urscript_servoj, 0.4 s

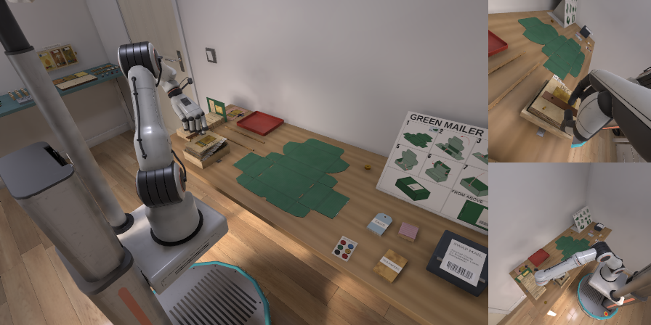R joints -51 32 87 -56 113 111, 441 339 117, -3 1 -100, -4 -100 -1, 4, tips 25 48 155, 26 83 157, 9 64 89, -14 60 80, -31 59 73. Torso joints 477. Base. Camera -174 -594 749, 55 58 -60, 67 -74 -10
servoj([-0.8977, 0.5577, 1.5200, -0.9817, 1.9668, 1.9299])
rq_move(247)
set_thumb([0.025, 0.048, 0.155])
set_index([0.026, 0.083, 0.157])
set_middle([0.009, 0.064, 0.089])
set_ring([-0.014, 0.060, 0.080])
set_little([-0.031, 0.059, 0.073])
set_torso([0.477])
set_base([0.000, 0.000, 0.0000])

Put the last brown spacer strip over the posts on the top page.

servoj([-0.9217, 0.5756, 1.5127, -0.9914, 1.9468, 1.9983])
rq_move(255)
set_thumb([0.026, 0.060, 0.149])
set_index([0.027, 0.072, 0.151])
set_ring([-0.015, 0.060, 0.080])
set_little([-0.030, 0.059, 0.073])
